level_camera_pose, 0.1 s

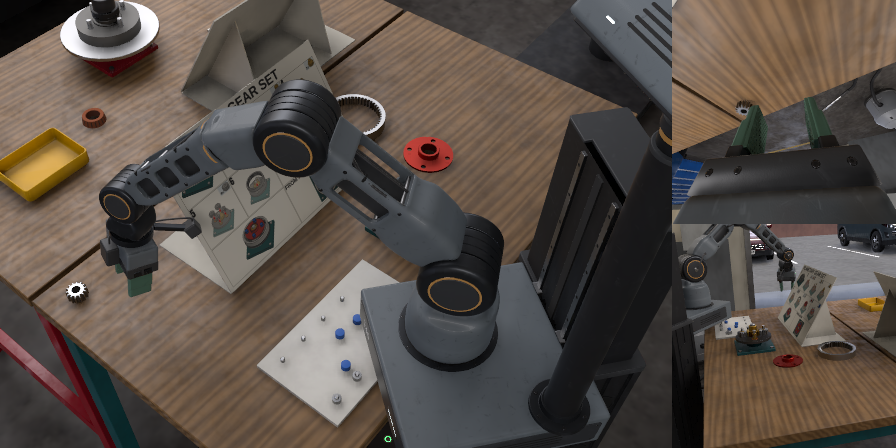R -342 1064 802, -15 98 -10, 52 -1 -85, 48. Base. Camera 1189, 0 76 65, 100 0 0
R415766450485598490552499415048 B500500500

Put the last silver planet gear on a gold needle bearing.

R402772455482598491546500411048
